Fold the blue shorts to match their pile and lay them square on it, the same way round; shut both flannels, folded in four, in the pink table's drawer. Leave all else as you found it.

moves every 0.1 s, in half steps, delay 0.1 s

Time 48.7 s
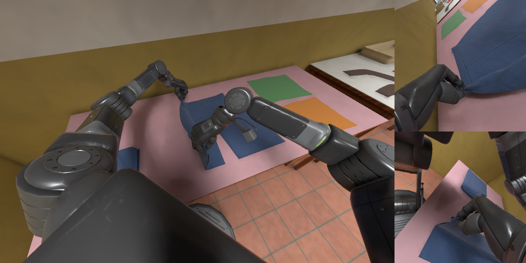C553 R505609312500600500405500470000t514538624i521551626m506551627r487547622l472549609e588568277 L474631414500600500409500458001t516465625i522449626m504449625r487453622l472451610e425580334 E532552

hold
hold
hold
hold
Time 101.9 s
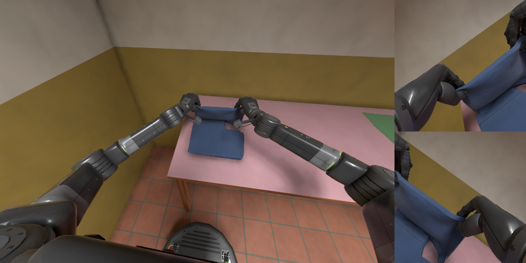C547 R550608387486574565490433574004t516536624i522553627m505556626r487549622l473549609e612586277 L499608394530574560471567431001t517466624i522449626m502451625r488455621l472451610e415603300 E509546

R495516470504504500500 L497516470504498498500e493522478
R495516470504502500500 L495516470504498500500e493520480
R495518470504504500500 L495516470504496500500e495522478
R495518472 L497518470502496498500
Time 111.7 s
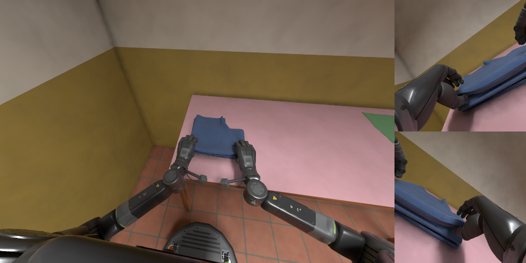C547 R547635344499566575504425566030t515525624i521569625m504569625r487570621l472572610e611611248 L495635351520567572487574434030t515476624i521431625m504431625r487431621l472429609e416630257 E509546

R497498488 L498498490
R497500482e506496494 L495500480
R495500476 L495500474
R495498470 L493498470
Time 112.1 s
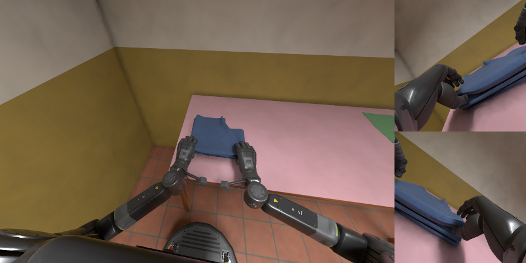C547 R546635341499566575504425566030t515525624i521569625m504569625r487570621l472572610e612611247 L494635348520567572487574434029t515476624i521431625m504431625r487431621l472429609e415630254 E509546

R494496466498500502500 L491496468
R496496466 L490496466
R497494468496500500500 L488494467498500502500e479494485
R501490468492500500500 L486490467494500502500
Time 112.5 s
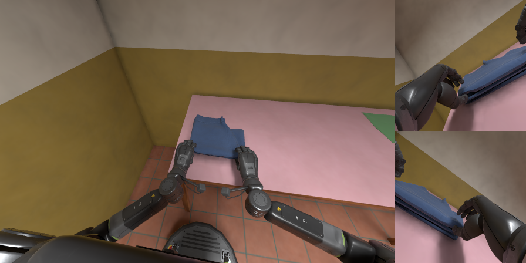C547 R546634334499567574504426567030t515525624i521569625m504569625r487570621l472572610e614611243 L493634341520567572487574434029t515476624i521431625m504431625r487431621l472429609e413629250 E509546

R502486468490500500500 L485486469492500502500
R507484476490500500500 L487484477490500502500
R511482483488500501500 L487482489488500505500
R514478495486500503500 L490478500484500505500
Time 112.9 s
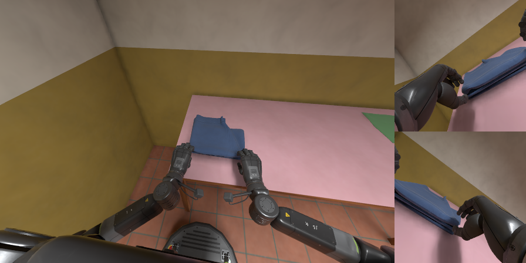C547 R547631328499572569504431572030t515525624i521569625m504569625r487570621l472572610e617607241 L490631336518572567486569429029t515476624i521431625m504431625r487431621l472429609e409627249 E509546

R516478499482500503500 L490478504482502505500
R518478501482498501500e525466513 L488478507482502505500
R518478501482498501500e525462513 L488478507482502505500
R518478501482498501500 L488478507482500505500
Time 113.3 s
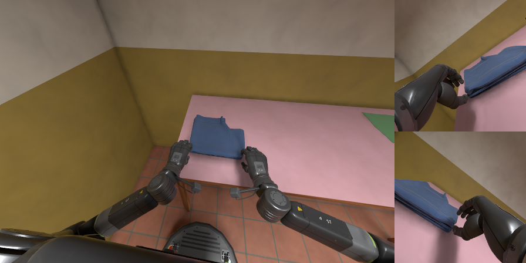C547 R551627328498581558504442581030t515525624i521569625m504569625r487570621l472572610e621601243 L488627336517581556483558421029t515476624i521431625m504431625r487431621l472429609e407626256 E509546

R520476499482500503500 L490478504484500505500
R522476499482500501500 L488478505484500505500
R524476499482498501500 L488474507482502505500
R524474501482498501500 L488472509482502505500
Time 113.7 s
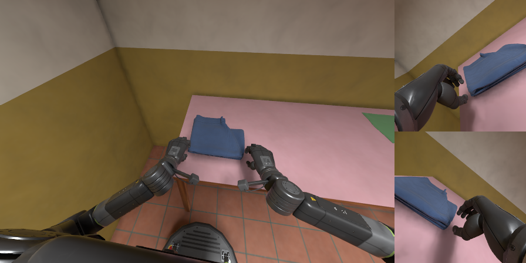C547 R555623327497587549504451587030t515525624i521569625m504569625r487570621l472572610e626594244 L486623336515587547482549415029t515476624i521431625m504431625r487431621l472429609e407624263 E509546

R526474499482498503500 L488474507482502505500
R528472499482500503500 L486474507482500505500
R528474499482500501500 L486472507482500505500
R530472499482498501500 L486470507482500505500
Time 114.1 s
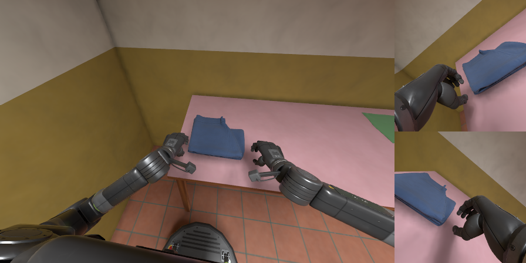C547 R561618327496592538504462592030t515525624i521569625m504569625r487570621l472572610e630586245 L483618337513592536480538410029t515476624i521431625m504431625r487431621l472429609e407621271 E509546

R532472499482498501500 L486470507482502505500
R532470499482498501500 L486470507482502505500
R532470499482500501500 L486470509484502505500
R530470499484500503500 L486472509484500505500
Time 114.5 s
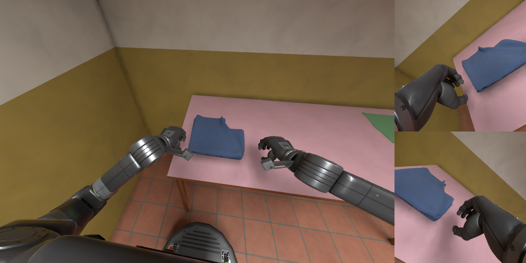C547 R568612326496597525503475597030t515525624i521569625m504569625r487570621l472572610e633578243 L480612338511597523478525406029t515476624i521431625m504431625r487431621l472429609e409617280 E509546

R528474499484500503500 L486476507486500505500e506480538
R522480499488498501500 L490480504490500502500
R514486499492498500500 L492486504494500502500
R508490500 L496492502496500500500
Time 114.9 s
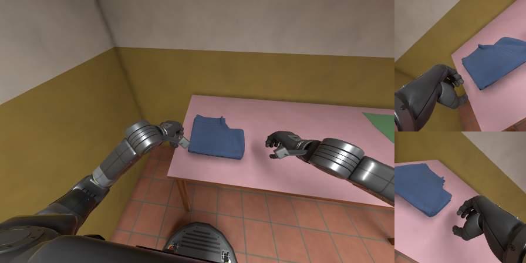C547 R572608326495598517502483598030t515525624i521569625m504569625r487570621l472572610e634573242 L478608338509598517477518404029t515476624i521431625m504431625r487431621l472429609e410614285 E509546

L496496500
hold
hold
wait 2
R490500508
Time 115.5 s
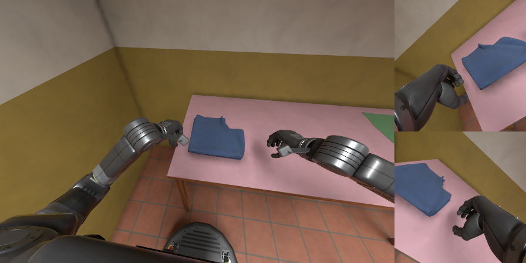C547 R573608326495598517502483598030t515525624i521569625m504569625r487570621l472572610e635572242 L478608338509598516477518404029t515476624i521431625m504431625r487431621l472429609e410614286 E509546

R481500519
R472498533498502500500
R464498544e477524567
R456500552498500500500
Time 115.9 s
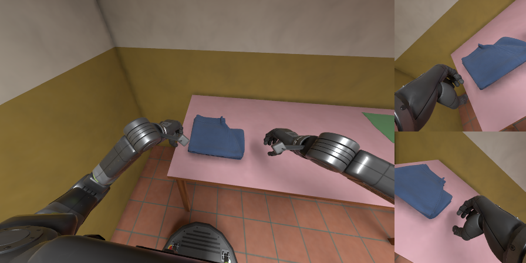C547 R568608330495598517503483599030t515525624i521569625m504569625r487570621l472572610e631577251 L478608338509598516477518404029t515476624i521431625m504431625r487431621l472429609e410614286 E509546

R453500558498500500500
R451502558496500500500
R451502558
R455502558498500498500
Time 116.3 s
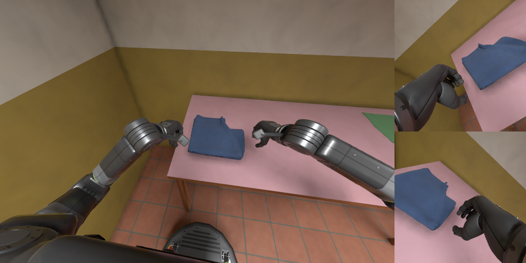C547 R559609341495599514503486599030t515525624i521569625m504569625r487570621l472572610e622582266 L478608338509598516477518404029t515476624i521431625m504431625r487431621l472429609e410614286 E509546

R457502558498502498500
R459504556498502500500
R461504556498500500500
R462506554498500500500
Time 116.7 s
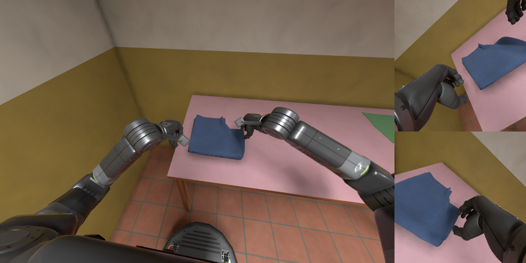C547 R549610353495599512503488599030t515525624i521569625m504569625r487570621l472572610e612584278 L478608338509598516477518404029t515476624i521431625m504431625r487431621l472429609e410614286 E509546

R464506552498500500500
R464508552
R468508552498500500500e460496540
R468508552e458492540
